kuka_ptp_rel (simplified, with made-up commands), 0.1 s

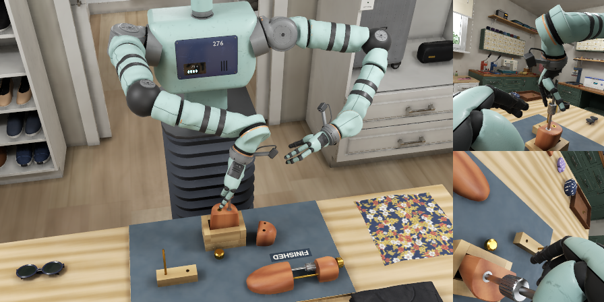R joints 91 16 -90 78 121 -121 145, 426 -1 201, -40 -18 -90, 82 -52 -26, 60, tips 13 -10 103, 13 89 104, 5 37 63. L joints 23 86 -57 118 1 34 100, 328 202 232, -21 -85 -48, -89 37 -28, 81, tips 13 10 103, 18 -89 104, 3 -89 105. Torso joints 437. Base. Camera 1423 -168 1153, -77 13 -62, 17 98 -1

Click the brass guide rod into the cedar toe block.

R: PTP_REL {A1 1.89, A2 1.33, A3 0.27, A4 2.84, A5 0.51, A6 -0.36, A7 0.05}
R: GRIP(45.3)
R: SET_thumb({thumb_x 0.1, thumb_y 4.0, thumb_z -3.5})
R: SET_index({index_x -0.1, index_y -4.3, index_z -2.4})
L: PTP_REL {A1 -0.05, A2 0.03, A3 0.03, A4 0.05, A5 0.04, A6 -0.02, A7 -0.05}
